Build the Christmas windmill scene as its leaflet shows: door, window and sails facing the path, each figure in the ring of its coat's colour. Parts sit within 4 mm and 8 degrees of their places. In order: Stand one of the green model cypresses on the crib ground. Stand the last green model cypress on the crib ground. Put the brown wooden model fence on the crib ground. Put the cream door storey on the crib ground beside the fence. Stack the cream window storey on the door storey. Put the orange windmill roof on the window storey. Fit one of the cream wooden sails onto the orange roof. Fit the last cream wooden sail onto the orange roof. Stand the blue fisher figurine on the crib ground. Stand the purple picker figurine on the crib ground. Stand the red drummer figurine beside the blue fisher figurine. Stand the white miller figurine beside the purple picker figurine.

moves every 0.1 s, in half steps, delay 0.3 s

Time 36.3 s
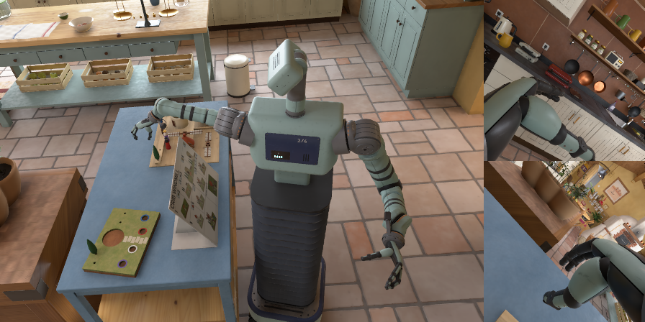C543 R366778591478598497403478489046t512510604i518568605m503569605e468753583 L582750390412509453453503588081t513510603i518411604m503411605e628777495

R508518505
hold
hold
hold
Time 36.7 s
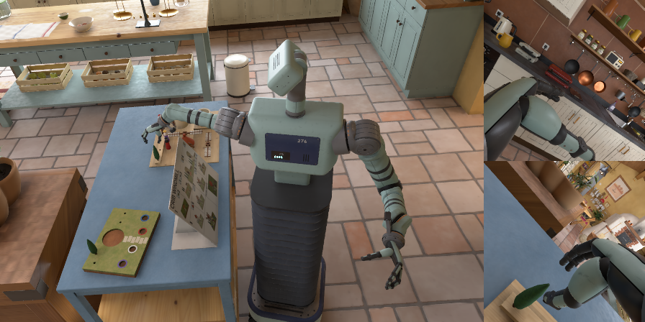C543 R372791599479598497403479489046t512510604i518568605m503569605e472758580 L582750390412509453453503588081t513510603i518411604m503411605e628778494

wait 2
R498498496
hold
R500498496
hold
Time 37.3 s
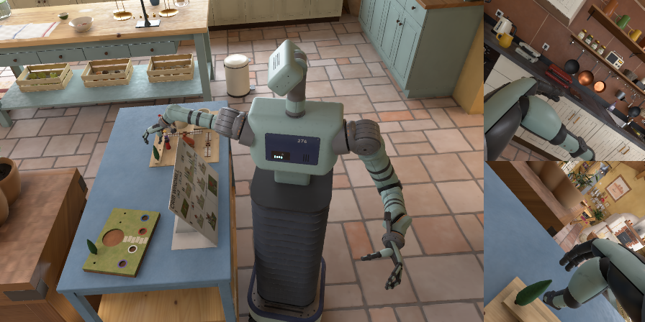C543 R373792599479598497403479489046t512510604i518568605m503569605e472758580 L582750390412509453453503588081t513510603i518411604m503411605e628778494

hold
R500510498
R500526498
R502540498
R502548498
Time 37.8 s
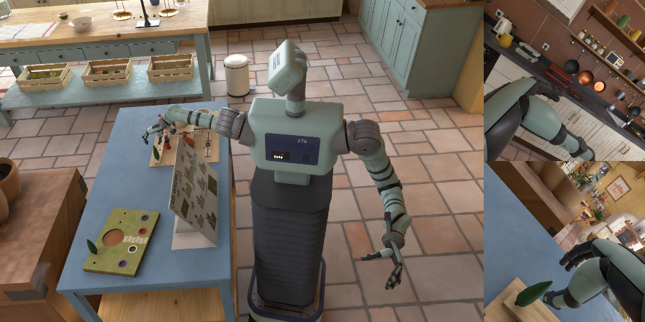C543 R372793599479598497403479489046t512510604i518568605m503569605e471759579 L582750390412509453453503588081t513510603i518411604m503411605e628778494

R500548498
R500544498
R500534498
R500522498
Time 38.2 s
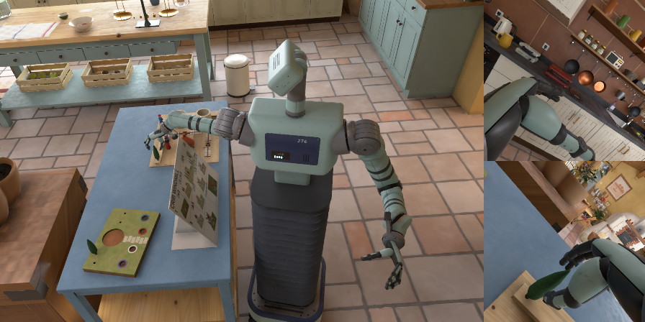C543 R373802599479598497403479489046t512510604i518568605m503569605e471761577 L582750390412509453453503588081t513510603i518411604m503411605e628778494

R500508498
R502500498
hold
Rt500503500i500497500m500497500
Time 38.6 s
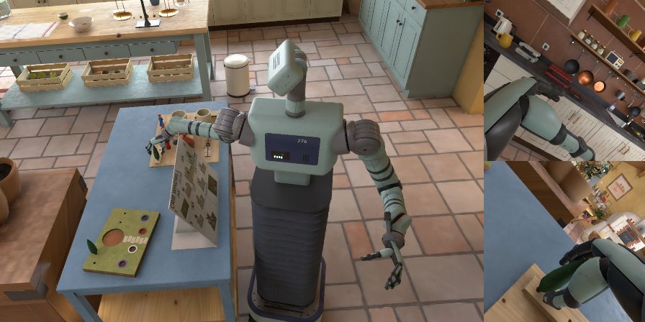C543 R372809599479598497403479489046t512510604i518568605m503569605e469764574 L582750390412509453453503588081t513510603i518411604m503411605e628778494

Rt500505500i500495500m500495500
Rt500505500m500495500
Rt500505500i500495500m500495500
Rt500504500i500496500m500495500
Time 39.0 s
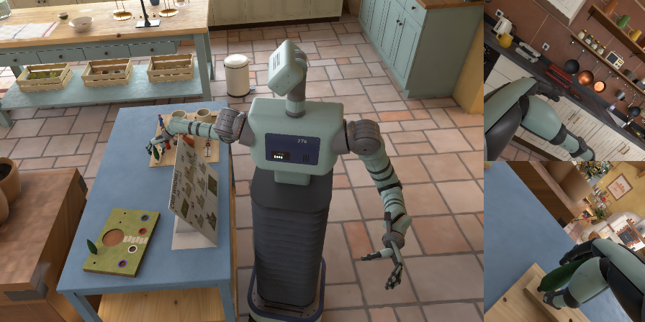C543 R373809599479598497403479489042t513512604i518566605m503566605e469764574 L582750390412509453453503588081t513510603i518411604m503411605e628778495

Rt500504500i500496500m500495500
Rt500504500i500496500m500495500
Rt500504500i500496500m500495500
Rt500504500i500496500m500495500
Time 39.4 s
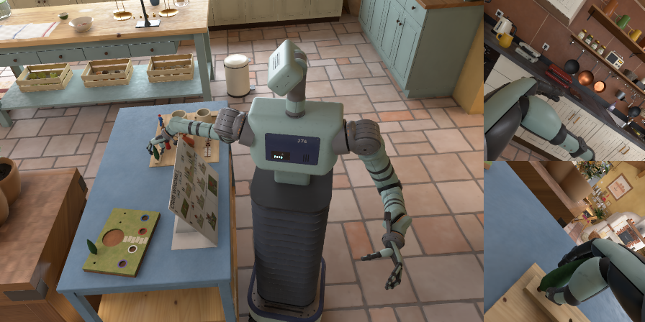C543 R373809599479598497403479489031t513517604i518561605m503560605e469764574 L582750390412509453453503588081t513510603i518411604m503411605e628778495

Rt500504500i500496500m500495500
Rt500499500i500496500m500495500
Rt500503499i500499500m500499499
Rt500508498i500498499m500499499
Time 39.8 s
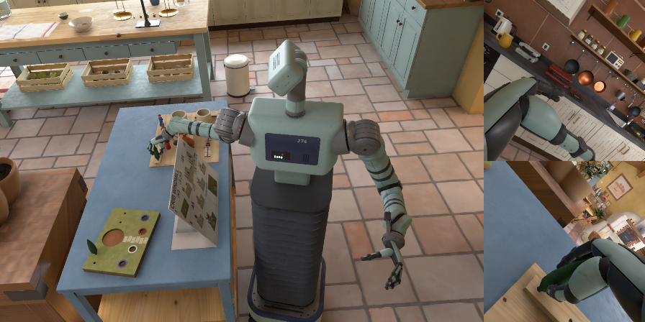C543 R373809599479598497403479489023t513520605i518557605m503555606e469764574 L582750390412509453453503588081t513510603i518411604m503411605e628778495

Rt501513497i499497499m500499499
Ri499495499m500497499
Ri499494499m500495499
Ri500493498
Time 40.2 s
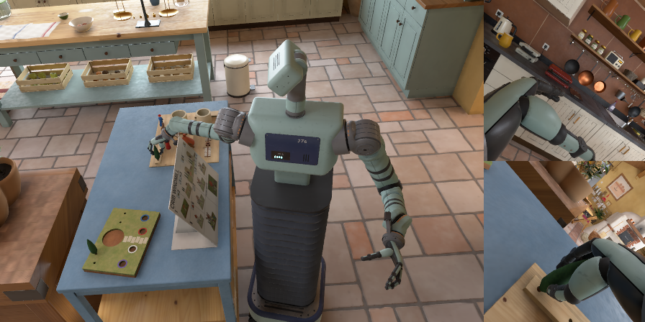C543 R373809599479598497403479489022t513521604i518556605m503555605e469764574 L582750390412509453453503588081t513510603i518411604m503411605e628778495

Rm501495498
hold
R500494498
R500478498e502500500
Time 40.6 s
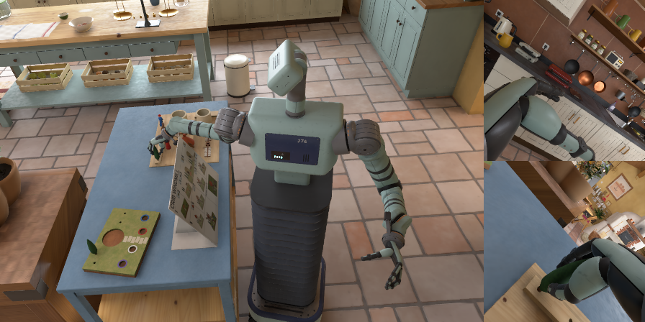C543 R373809599479598497403479489021t513522604i518556605m503555606e469764574 L582750390412509453453503588081t513510603i518411604m503411605e628778494

R498458496
R491434487
R484414475500498500500
R477408464500496502500
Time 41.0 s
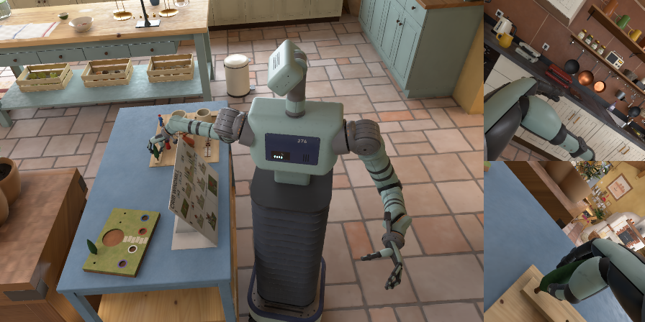C543 R372805598479598497403479489021t513522604i518556605m504554605e470763575 L582750390412509453453503588081t513510603i518411604m503411605e628778495

R472406454500496502500e486476519
R469408444498496502500
R469412440498494504500
R471416434498494504500
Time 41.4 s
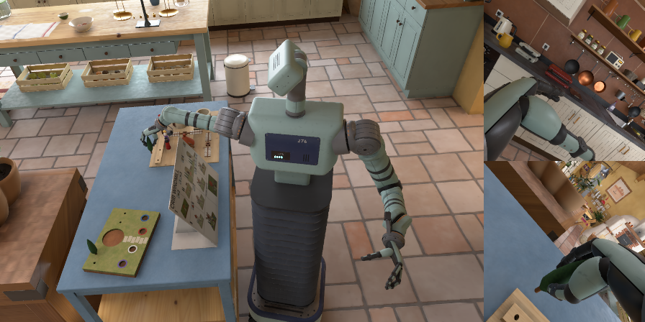C543 R367785591479598498403478487021t513522604i518556605m504554605e469757580 L582750390412509453453502588081t513510603i518411604m503411605e628778494

R472420430498494504500
R472426424498494504500e462480505
R473430420500494504500e458482499
R475434416500494504500e456478500
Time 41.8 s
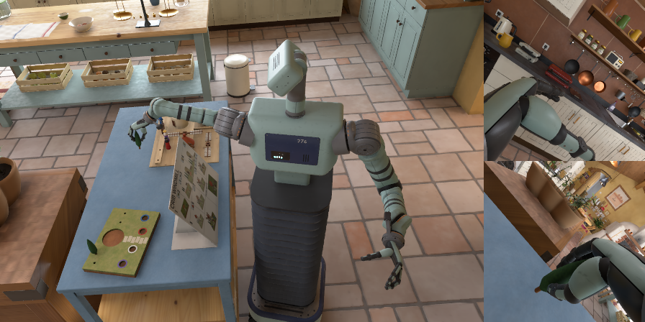C543 R361767577476597496405476483021t513522604i518556605m504554605e462751584 L582750390412509453453503588081t513510603i518411604m503411605e628778494

R477438412498494504500e454478498
R478444407498494504500e449480492
R478452403498492502500e445480486
R480458399498492502500
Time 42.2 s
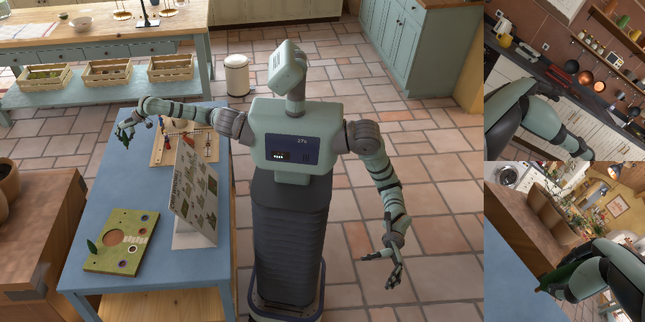C543 R355754561474596495406473480021t513522604i518556605m504554605e455747584 L582750390412509453453503588081t513510603i518411604m503411605e628777495

R481464395500494502500
R483472395500494500500
R485482393500492500500
R485490393500492500500e442492457
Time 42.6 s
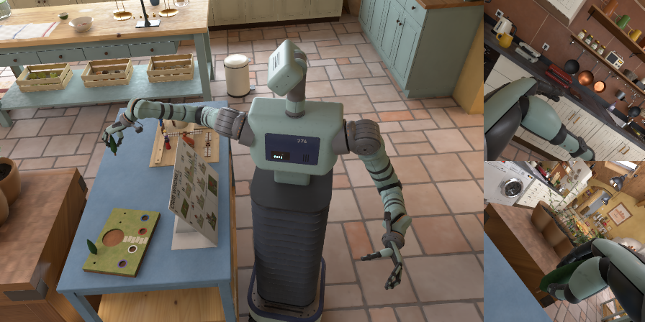C543 R350744540472596493407471475021t513522604i518556605m504554605e443742581 L582750390412509453453503588081t513510603i518411604m503411605e628778495

R485498393500492498500
R487508393500492496500
R487514395500492498500
R488522401502492498500
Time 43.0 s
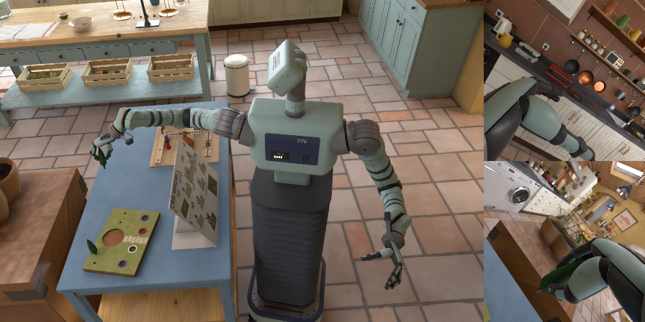C543 R346742513474596492409473469021t513522604i518556605m504554605e426737571 L582750389412509453453503588081t513510603i518411604m503411605e628777495

R489526411502494496500
R492522432500496496500
R496514456500496498500
R500506480
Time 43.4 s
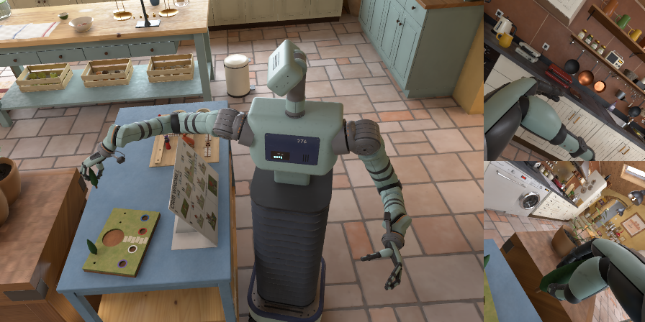C543 R343747493477597492410475465021t513522604i518556605m504554605e417736562 L581750389412510453453502588081t513510603i518411604m503411605e628777495

hold
hold
hold
hold
